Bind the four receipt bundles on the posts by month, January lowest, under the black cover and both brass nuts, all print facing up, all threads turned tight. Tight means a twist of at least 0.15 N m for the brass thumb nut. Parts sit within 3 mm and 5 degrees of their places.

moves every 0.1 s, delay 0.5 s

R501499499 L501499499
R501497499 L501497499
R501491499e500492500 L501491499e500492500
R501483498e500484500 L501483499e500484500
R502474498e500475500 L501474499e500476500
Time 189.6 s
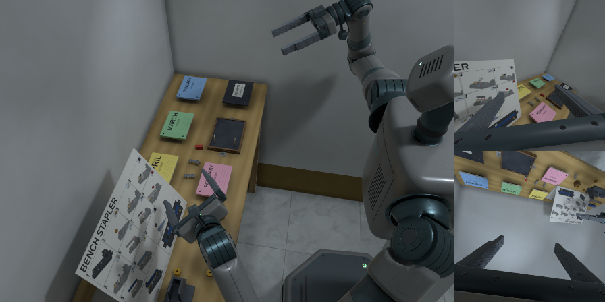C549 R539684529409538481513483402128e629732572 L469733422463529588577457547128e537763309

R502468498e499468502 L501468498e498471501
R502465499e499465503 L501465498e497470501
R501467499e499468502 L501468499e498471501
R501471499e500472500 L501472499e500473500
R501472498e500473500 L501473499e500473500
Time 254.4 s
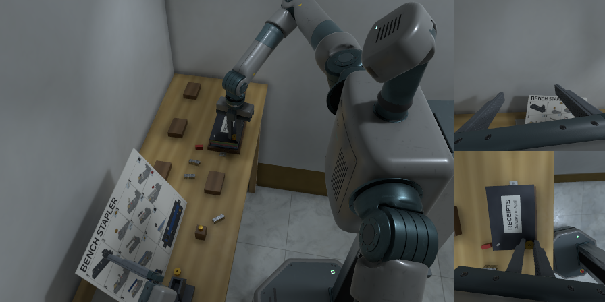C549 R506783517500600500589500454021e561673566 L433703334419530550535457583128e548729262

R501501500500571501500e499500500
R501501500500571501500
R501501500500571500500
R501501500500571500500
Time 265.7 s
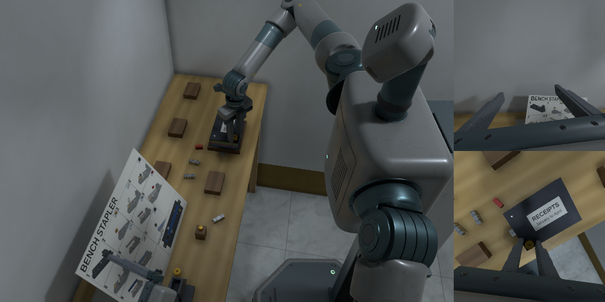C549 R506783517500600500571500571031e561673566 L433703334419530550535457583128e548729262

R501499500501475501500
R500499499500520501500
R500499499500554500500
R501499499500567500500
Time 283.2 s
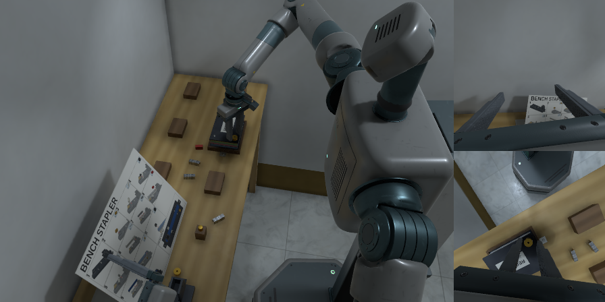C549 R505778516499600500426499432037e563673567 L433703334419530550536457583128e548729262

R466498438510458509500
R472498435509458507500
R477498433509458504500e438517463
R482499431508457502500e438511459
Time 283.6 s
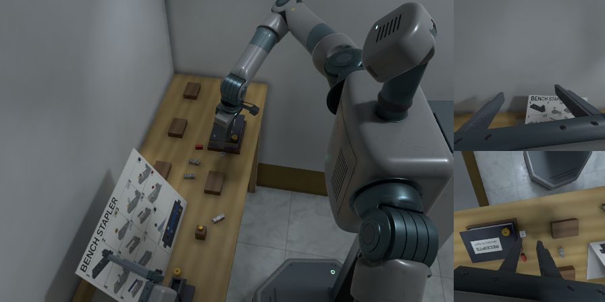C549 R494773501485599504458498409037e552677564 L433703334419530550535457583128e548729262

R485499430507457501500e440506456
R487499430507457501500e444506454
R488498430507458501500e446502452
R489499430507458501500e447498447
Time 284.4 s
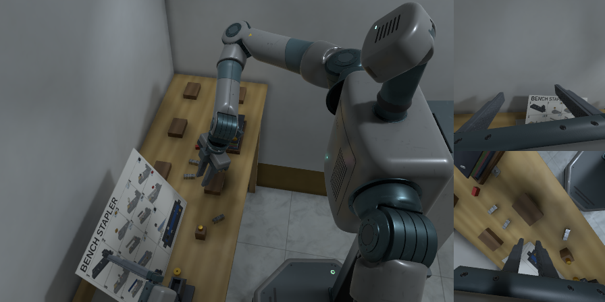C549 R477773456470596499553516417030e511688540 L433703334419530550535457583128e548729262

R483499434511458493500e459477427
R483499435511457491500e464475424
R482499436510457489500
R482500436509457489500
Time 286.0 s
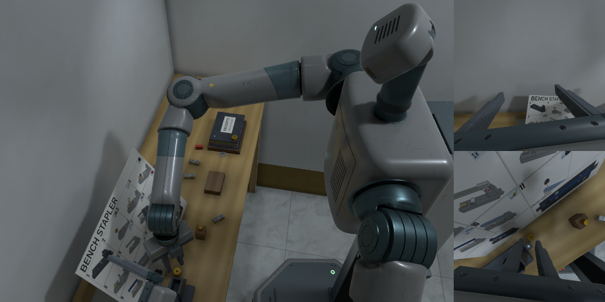C549 R460784386500600501583499556030e474684463 L433703334419530550536457583128e548729262

R501499503
R501500503
hold
hold
R501499501
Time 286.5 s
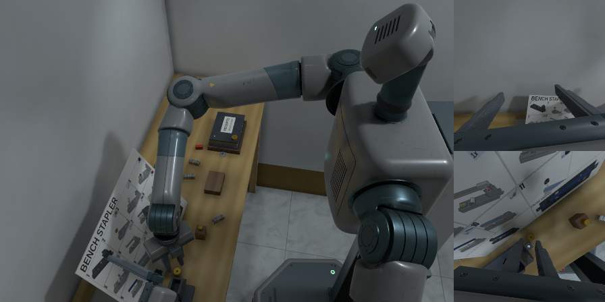C549 R460784386500600500583500556030e474684463 L433703334419530550535457583128e548729262

hold
hold
R502507503
R503515504
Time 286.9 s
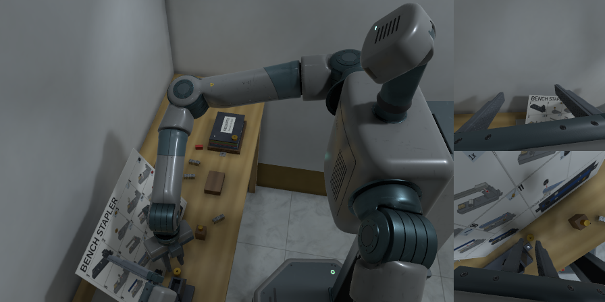C549 R460784387500600500583500556030e474684464 L433703334419530550536457583128e548729262

R503521504
R502520502
R501519501
R501518501
R502519501
R501517501
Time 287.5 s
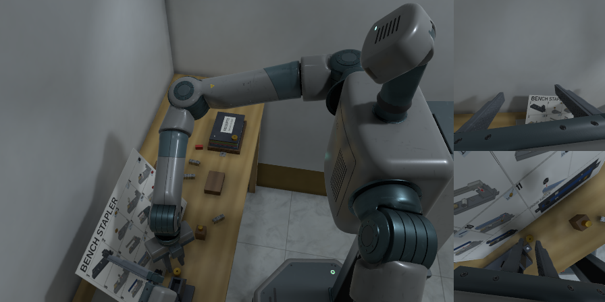C549 R460787387500600500583500556030e474685464 L433703334419530550535457583128e548729262

R501512501
hold
hold
R501499501499499501483
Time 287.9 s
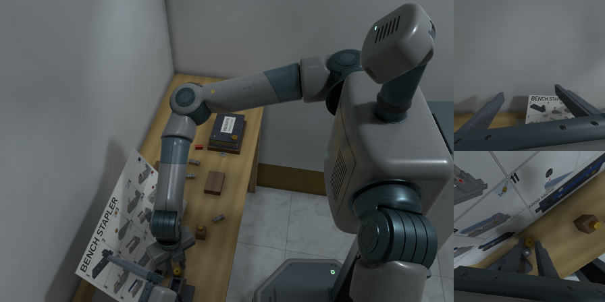C549 R460794387500600500583500556030e475690463 L433703334419530550535457583128e548729262

hold
hold
R501498501500500500500
hold
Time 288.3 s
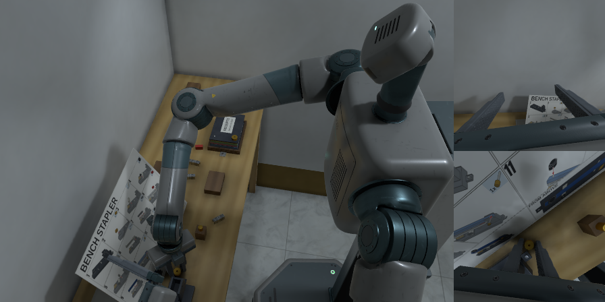C549 R460798387500600500583500556030e476693462 L433703334419530550535457583128e548729262

hold
hold
R501486501
R501471501
R500451502
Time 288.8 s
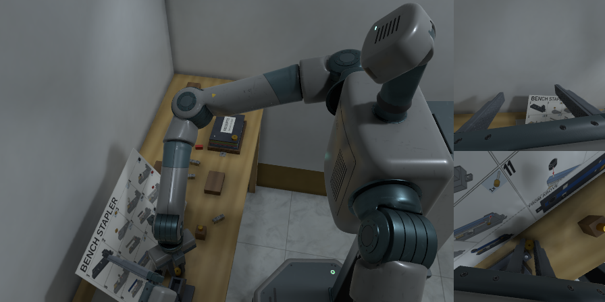C549 R460798387499600500582501557022e476693463 L433703334419530550536457583128e548729262

R502441507500498501500
R504443522499494504500
R507454539499488507500e499462546
R509471555499484510500e505470560
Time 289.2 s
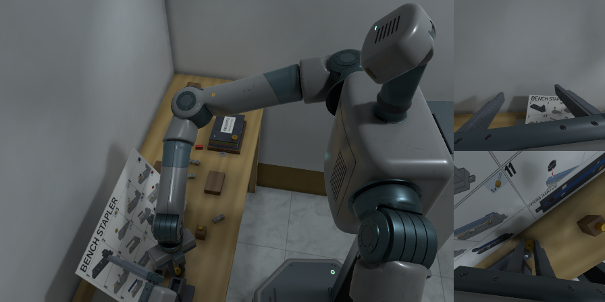C549 R460794387499600500582501557022e476691464 L433703334419530550535457583128e548729262

R511485564499481512500e510476563
R511493568500480513500
R512496569501479514500
R512496569502479512500
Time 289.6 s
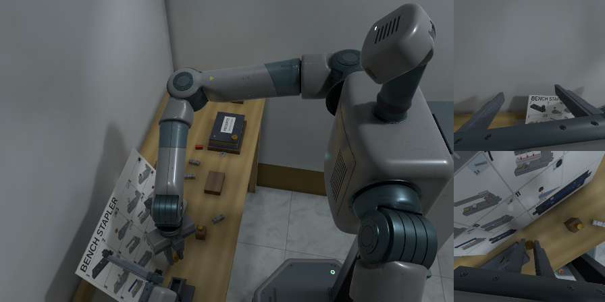C549 R461778391496600499580503560022e474681469 L433703334419530550536457583128e548729262

R513497570504480511500
R513497570506480508500e529485558
R514497571508481506500e531485553
R514497571510481503500e536490555
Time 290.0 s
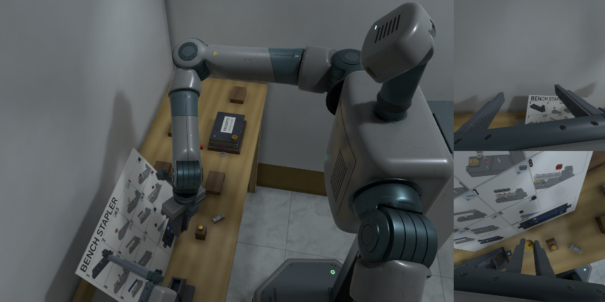C549 R463772412482598495564515576022e476672490 L433703334419530550536457583128e548729262

R514497571512481501500e542499557
R515497571512481500500e547502556
R515497571512481500500e552505554
R516498571511481498500e557504553
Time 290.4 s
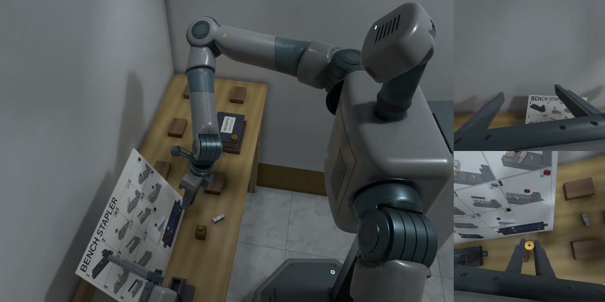C549 R467772436471596494541518589022e485668513 L433703334419530550536457583128e548729262

R516498571510480496500e560501549
R517498570508480492500e562498545
R517498570506479490500e563496540
R517497569504479488500e560495533
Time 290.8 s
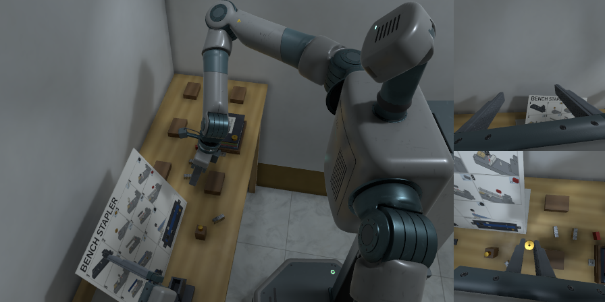C549 R471771459470595499520507598022e499666532 L433703334419530550536457583128e548729262

R518498569502479487500e558497528
R518498568501479487500
R518498566500480487500
R515497556500482489500
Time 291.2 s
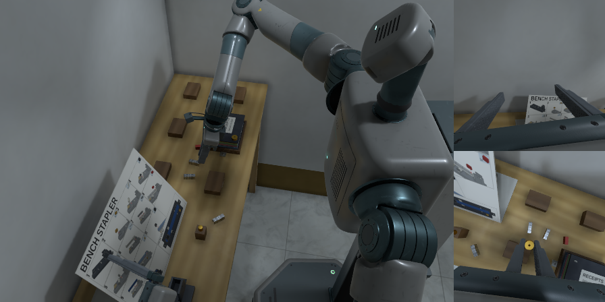C549 R477770484475597503496496600022e519667550 L433703334419530550536457583128e548729262

R512497543500486491500
R508498526
R504498512501496497500
R502499503
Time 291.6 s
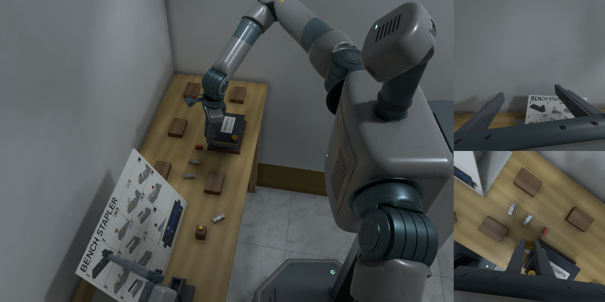C549 R482770507490599501472496596022e540666561 L433703334419530550536457583128e548729262

hold
hold
hold
hold
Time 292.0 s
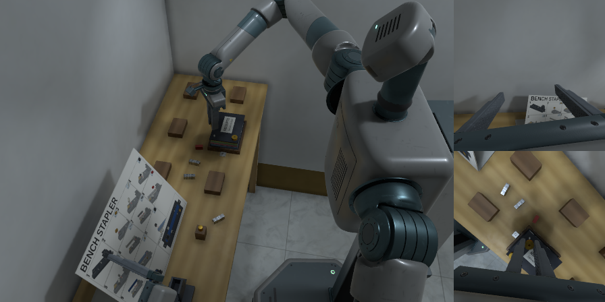C549 R486769521499600499458500591022e550665564 L433703334419530550536457583128e548729262

hold
R501499498
hold
hold
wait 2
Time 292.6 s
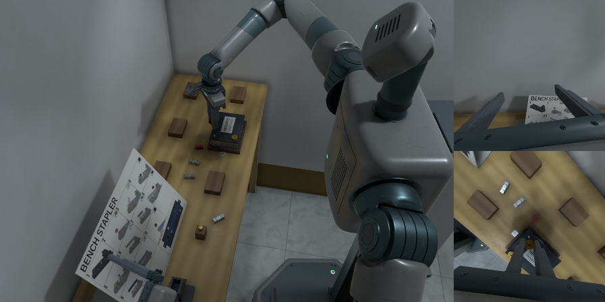C549 R486769522500600500457500590022e550665564 L433703334419530550536457583128e548729262

R501510499
R501520499
R501526500
R501523500
R501517500
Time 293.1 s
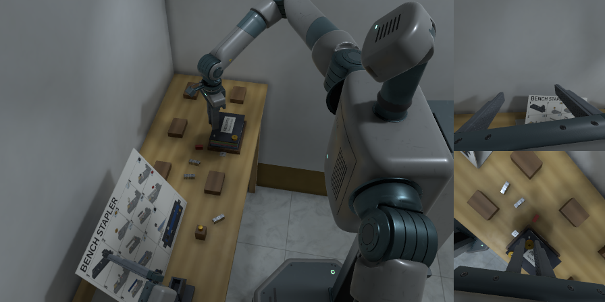C549 R486769521500600500457500590022e549665564 L433703334419530550535457583128e548729262

R501512499
R501510500
R501509500
R501509500
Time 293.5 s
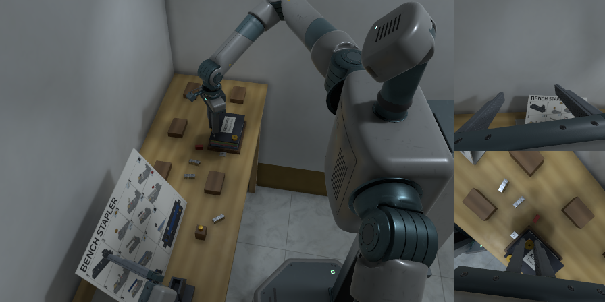C549 R486776521500600500457500590022e547666563 L433703334419530550535457583128e548729262

R501508499500503501500
R501505499500522501500e494499498
R500502500500545501500e497499499
R500501500500562500500
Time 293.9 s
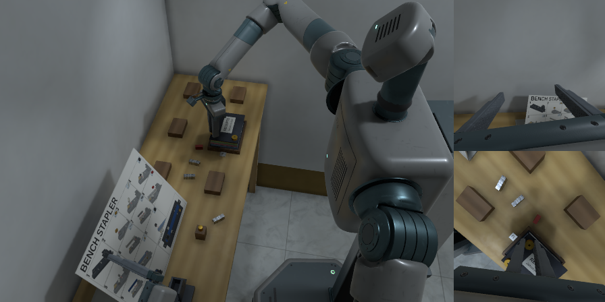C549 R486781521500600500457500590022e545668563 L433703334419530550536457583128e548729262

R500501500500569500500
R500501500500571500500
R500501500500571500500
R500501499500571501500e500503500
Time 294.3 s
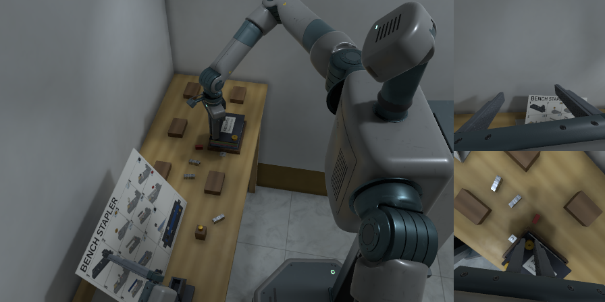C549 R486783521500600500469500595022e544669562 L433703334419530550536457583128e548729262

R500501499500571501500
R500501499499572501500
R500501499499572500500
R500501499499572501500e500501500
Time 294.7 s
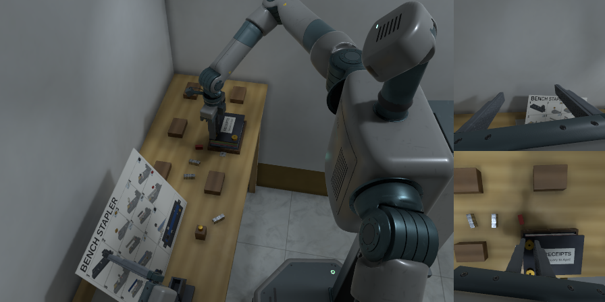C549 R486783521500600500545500589022e544669562 L433703334419530550536457583128e548729262

R500501499500571501500
R500501499500571501500
R500501499499571501500
R500501499499571501500
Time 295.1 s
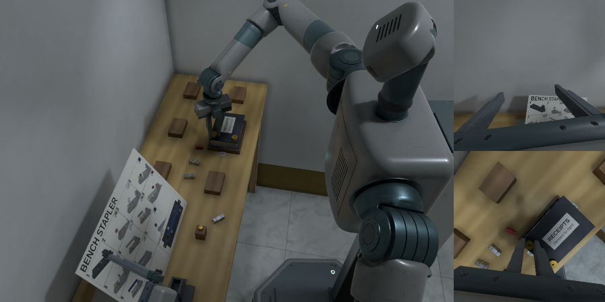C549 R486783521500600500596500527022e545671562 L433703334419530550536457583128e548729262

R500501499500572501500e500502500
R500501499500572500500
R500501499500571500500
R500501500500571501500
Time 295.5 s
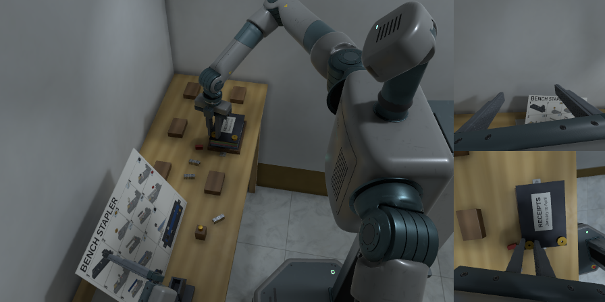C549 R486783521500600500585500448022e545671563 L433703334419530550536457583128e548729262

R500501500500571501500
R500501500500572501500e498502499
R500501500500572500500
R500501500500571500500
